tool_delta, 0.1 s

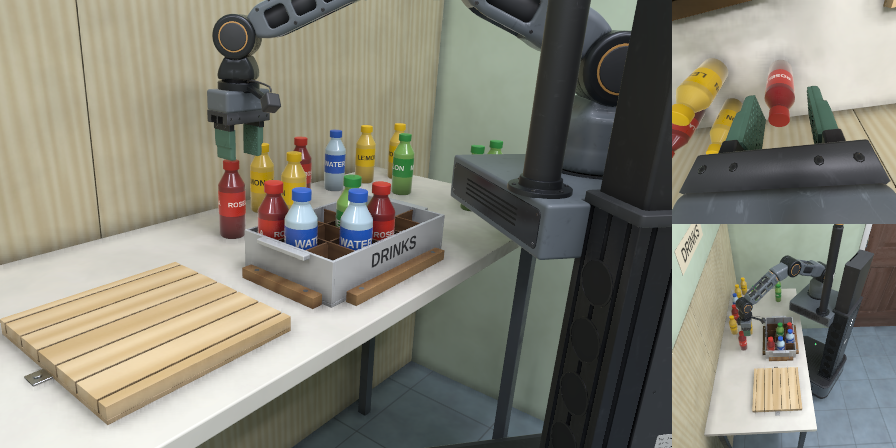R -160 215 988, 0 100 0, -65 0 -76, 48. Base. Camera 388, 1 33 94, 100 -4 0

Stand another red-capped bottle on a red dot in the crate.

R465488505 B500500500
